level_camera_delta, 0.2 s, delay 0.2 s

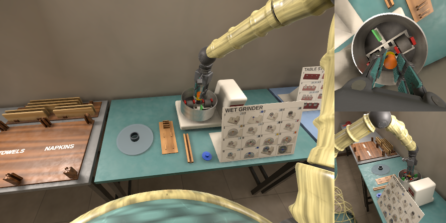R 191 568 689, -1 100 -1, -74 0 67, 29. Base. Camera 1616, 0 72 69, 100 0 0

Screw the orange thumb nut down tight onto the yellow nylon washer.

R502510500500500500495 B500500500
